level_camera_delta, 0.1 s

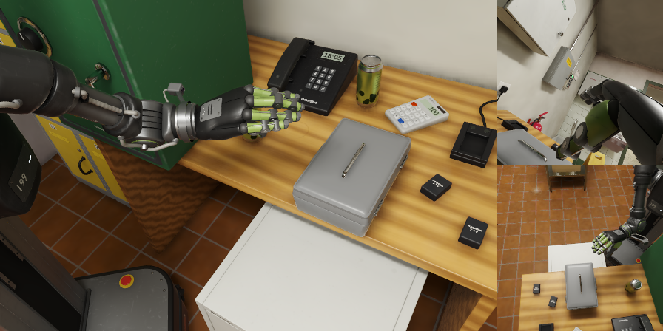R -8 446 519, 80 58 12, 59 -77 -25, 83, tips 16 -2 113, 25 98 110, 7 102 115, -11 101 110, -29 97 91. Camera 665, -9 73 68, 99 12 0

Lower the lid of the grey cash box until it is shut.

done
